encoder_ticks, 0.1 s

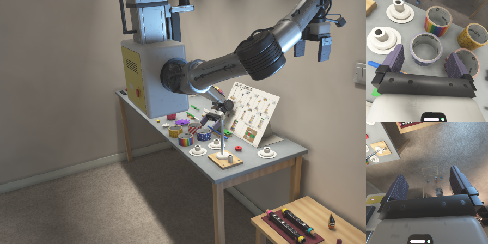R joints 162 72 -136 103 114 -110 27, 386 -472 607, 0 0 -100, 0 -100 0, 94. L joints 66 31 -122 47 135 -101 22, 421 329 73, -86 -25 -45, -28 96 0, 94. Torso joints 496. Base. Camera -429 -1286 834, 36 85 -37, 91 -41 -7
3896,2863,501,3217,3345,802,2351,94,2794,2400,665,2581,3579,894,2294,94,496,0,0,2048

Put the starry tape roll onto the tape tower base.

3895,2862,501,3216,3345,802,2350,94,2795,2402,665,2585,3578,897,2296,94,496,0,0,2048
